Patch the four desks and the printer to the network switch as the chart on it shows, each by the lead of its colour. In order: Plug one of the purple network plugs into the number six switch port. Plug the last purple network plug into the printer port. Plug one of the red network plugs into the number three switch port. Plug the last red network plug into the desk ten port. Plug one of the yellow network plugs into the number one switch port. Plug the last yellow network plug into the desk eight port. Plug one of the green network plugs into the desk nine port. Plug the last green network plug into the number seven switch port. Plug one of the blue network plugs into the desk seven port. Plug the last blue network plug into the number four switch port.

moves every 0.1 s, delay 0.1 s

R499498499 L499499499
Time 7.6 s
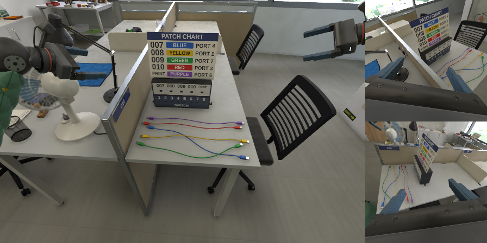C543 R614555410420542544529462588110e661622299 L429563393554541574565536433110e342628284

hold
L500499499 B500501500
L501499499
L502498499 B499503500
L503498500 B499504500
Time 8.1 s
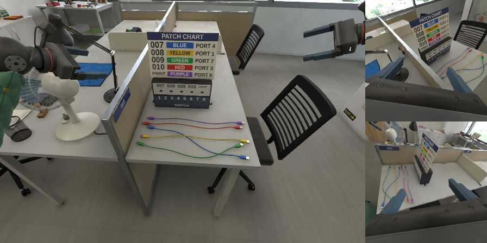C543 R614555410420542544529462588110e661622299 L429563393554541574565536433110e342628284

L503499499 B499504500
L504500500 B499505500
L505499501 B499506500
L506499501 B498507500
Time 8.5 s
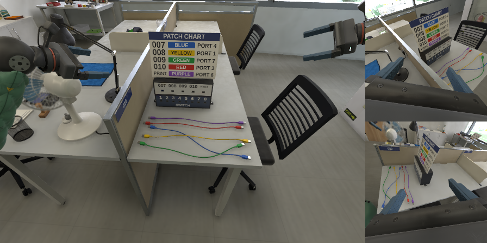C543 R614555410420542544529462588110e661622299 L431563393554542574565536433110e343628286

L507499501 B498508500
L507498500 B498508500
R499498498 L508498501 B498509500
L509499501 B498510500
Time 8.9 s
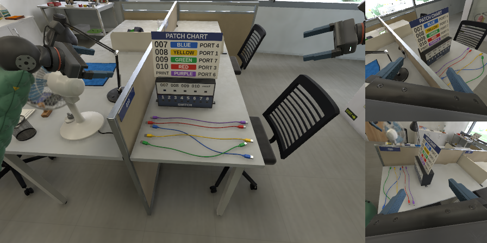C543 R614554410420542544528462588110e661622299 L435563394554542574565536433110e345629288

L510499502 B498511500
L510499502 B498512500
L511499502 B497512500
L512498502 B497513500
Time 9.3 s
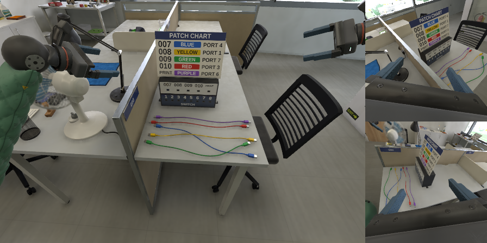C543 R614555410420542544529462588110e661622299 L439563395554542574565536433110e348629292

L513498502 B497513500
L513499502 B497514500
L514499503 B497515500
L514499503 B497515500
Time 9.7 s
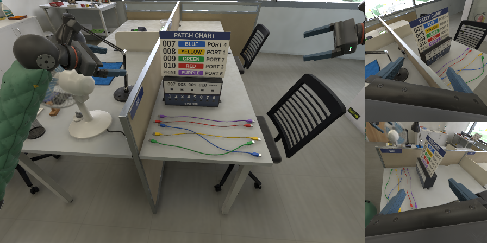C543 R614555410420542544529462588110e661622299 L445563397554542574565536433110e351629296

L514499503 B496515500
L515499502 B496516500
L516498502 B497516500
L516498503 B497516500
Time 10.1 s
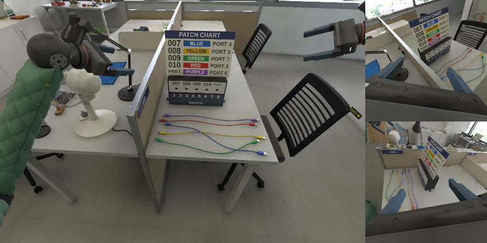C543 R614555410420542544529462588110e661622299 L452563398554541574565536433110e356630301

L516499504 B496517500
L516498503e517505514 B496518500
L516498502 B496518500
L516499503 B496517500
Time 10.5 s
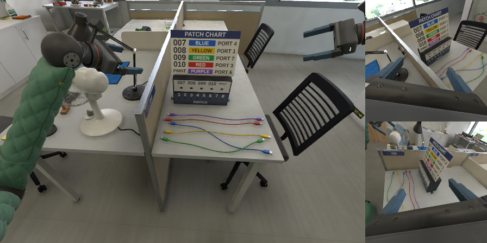C543 R613555410420542544528462588110e661622299 L459563400554541574565536433110e361631307

L517499504 B496517500
L518499504 B496518500
L517498504 B496518500
L516499503 B496518500
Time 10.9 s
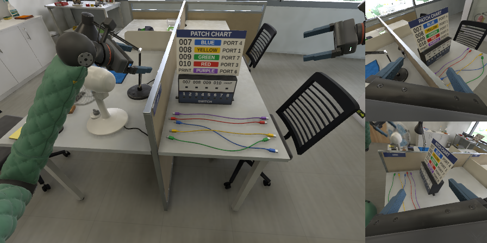C543 R613555410420542544529462588110e661622298 L466563402554542573565536433110e367631312

L516499503 B496517500
L517498503 B496517500
L517498503 B496518500
L517499503 B496518500
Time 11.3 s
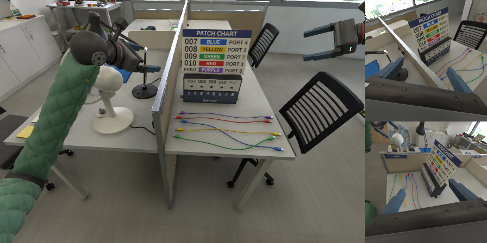C543 R613555410420542544529462588110e661622298 L474563404554542574565536433110e372631317

L516499503 B496517500
L516498503 B497517501
L516498503 B497517501
L515499504 B496516500
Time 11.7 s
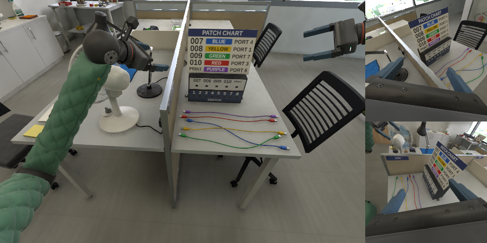C543 R613555410420542544529462588110e661622298 L481563406554541574565536433110e378631321

L515499503 B496516500
L515497502 B497516500
L514498502 B497515500
L513499503e516503508 B497514500
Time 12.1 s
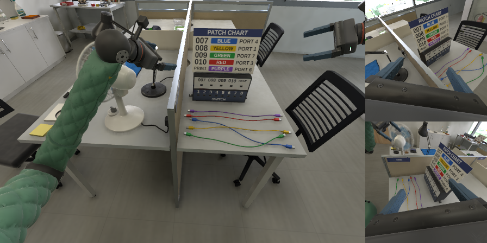C543 R613555410420542544529462588110e661622299 L488563408554541574565536433110e383631325

L514499503 B497514500
L513499503 B497514500
L511498502 B497513500
L511498501 B497512500
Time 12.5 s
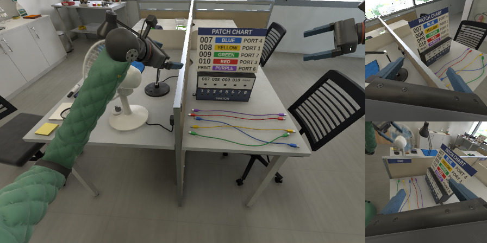C543 R613555410420542544529462588110e661621298 L493563409554542573565536433110e388631328

L511498501 B497512500
L510498502 B497511500
L509498502 B498510500
L508499501 B498509500
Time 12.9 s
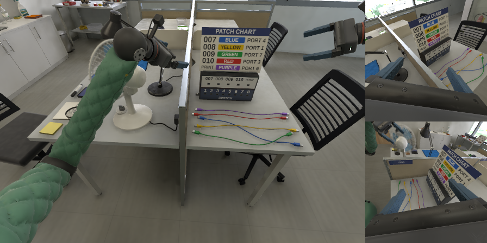C543 R613554410420542544529462588110e661621298 L498563410554541574565536433110e392631330

L508499501 B498509500
L507499501 B498508500
L506498500 B499507500
L505498500 B499506500
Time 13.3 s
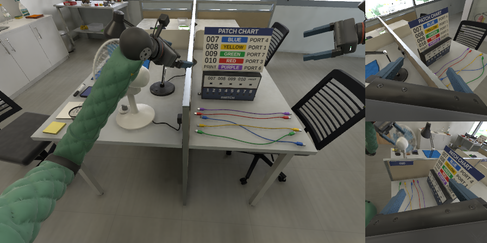C543 R613554410420542544529462588110e661621298 L502563411554542574565536433110e395630332

L504498500 B499505500
L504499500 B499505500
L503499499 B499504500
L502498499 B499503500
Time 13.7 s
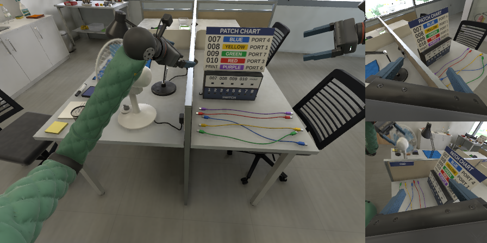C543 R613555410420542544529462588110e660621298 L504563412554542573565536433110e396630333

hold
hold
hold
hold
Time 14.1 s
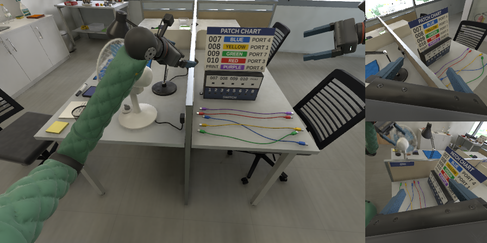C543 R613554410420542544529462588110e660621298 L505563412554541573565536433110e397630333

L499499499
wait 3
R498499499
R495501501499501500500
R488506506496504499500e500498502
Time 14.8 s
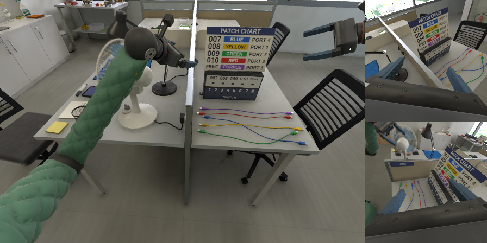C543 R613555410420542544529462588110e660622298 L505563412554541574565536433110e397630333

R480513511493506498500e503495501
R474520514491508498500e504494501
R468527516490510498500e504494500
R463533517489513498500e505493499
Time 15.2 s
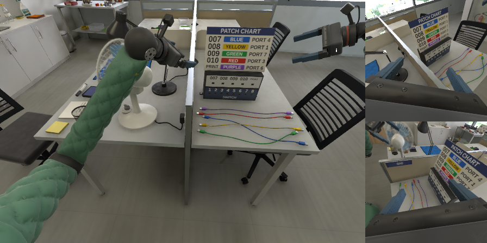C543 R606560414425547546535469589110e662620298 L505563412554541574565536433110e397630333

R461539515489514498500e506492498
R459546513490514499500e507492498
R459551509490514499500e508491497
R461553504491514499500e507491497
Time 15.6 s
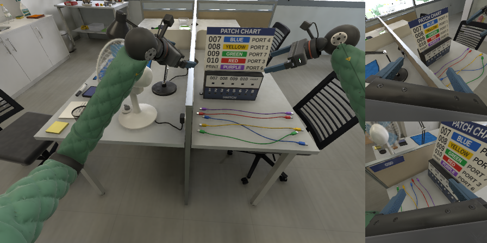C543 R590578422435557551551482584110e665616296 L505563412554541574565536433110e397630333

R463554500492513500500e507491497
R466554495493512501500e506493496
R470552491494511502500e506494496
R474545488496508502500e505495496
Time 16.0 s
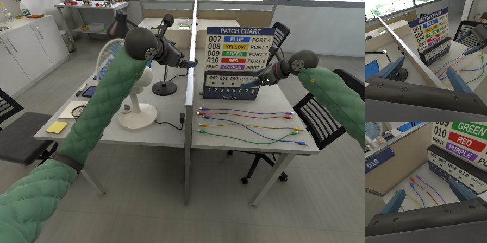C543 R575601423445563555566492575110e669611294 L505563412554541574565536433110e397630333

R479539487496506502500e504495498
R484530488497505502500e502497499
R488522490498504501500e500499500
R493512493e498501502
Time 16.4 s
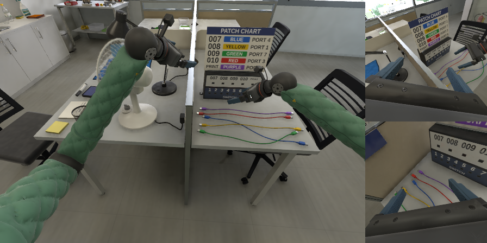C543 R566618418449565556573499568110e672608291 L505563412554541574565536433110e397630333

R497503496499500500500e498501503
hold
hold
hold
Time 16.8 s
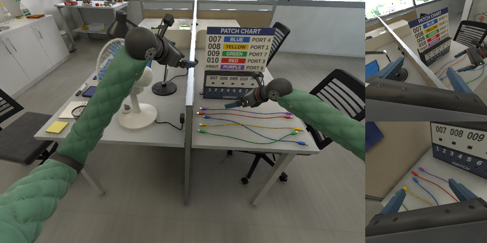C543 R565621417449565556574500567110e673607291 L505563412554541574565536433110e397630333

hold
hold
R498497499
R498496498
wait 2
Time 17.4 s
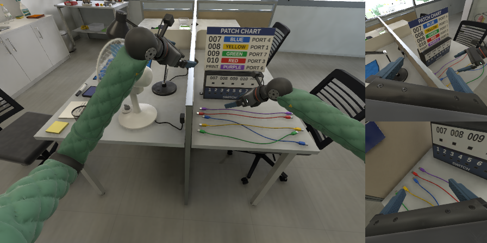C543 R564621416449565556574500567110e673607291 L505563412554541574565536433110e397630333

hold
R495501504500496500460
R490505509500492500460
R484508515500487500460
R482511517500484500460
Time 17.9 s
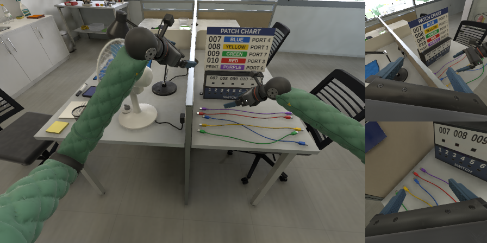C543 R562622419446565553570500571106e671608294 L505563412554541574565536433110e397630334

R480511519501482500460
R480510519501482500460
R480509519500482500500
R481509519500482500500
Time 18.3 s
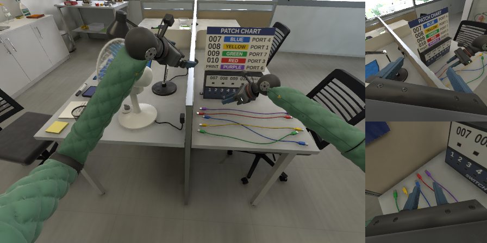C543 R555627427434565539550500586026e663613304 L505563412554542574565536433110e397630333

R481508519500482500500
R481509519500483500500
R478513519500483500500
R477518518501484500500
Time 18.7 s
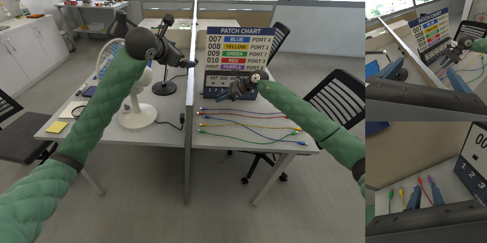C543 R547632435427565520526500596026e651616316 L505563412554542574565536433110e397630333

R478523512501488499500
R483522507500494499500
R488519502
R493512500
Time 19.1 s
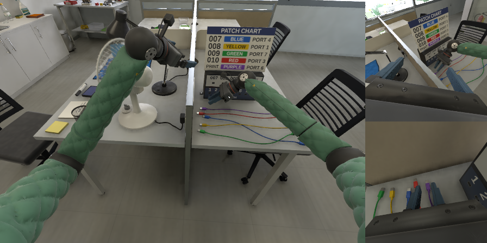C544 R539641441424565507509500600026e639619325 L505563411554542574565536433110e398630333

R496505499
hold
hold
hold
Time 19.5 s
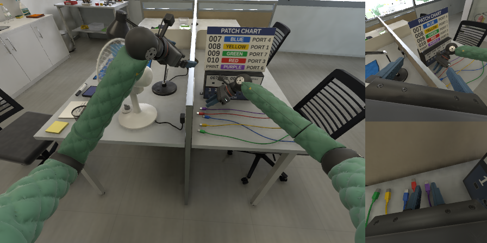C544 R537645441424565507509500600026e637621325 L505563411554541574565536433110e398630333

R495507500
R491515501
R491517500
R495512500
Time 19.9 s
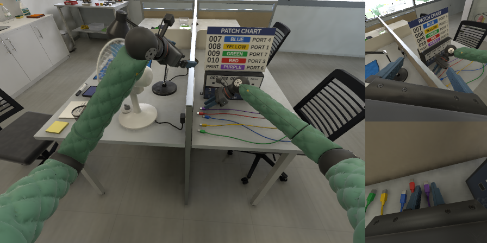C544 R535649442424565507509500600026e635622326 L505563411554541574565536433110e398630333

R498508499
R499503499
hold
R499499499
